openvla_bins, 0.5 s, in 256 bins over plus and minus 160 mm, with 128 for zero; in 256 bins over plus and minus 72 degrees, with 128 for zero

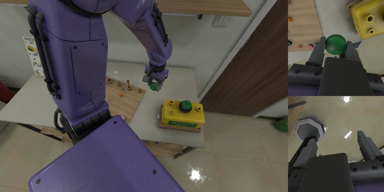R 652 364 93, 0 56 83, 67 62 -42, 94. L 53 -53 597, -2 55 83, 75 56 -36, 46. Base. Head 48 56. Camera 746, 0 -56 -83

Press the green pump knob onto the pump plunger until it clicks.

128 128 128 128 128 128 255 214 135 89 129 141 146 113 128 128 128 128 128
